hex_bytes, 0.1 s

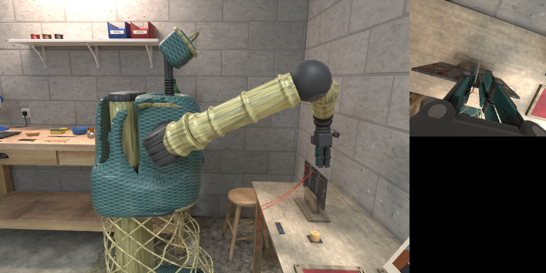R 548 375 1144, 10 100 0, -4 1 -100, 18. Base. Camera 1326, 0 22 98, 100 0 0

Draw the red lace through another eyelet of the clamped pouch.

80E8018887EC8207FED6D800800800
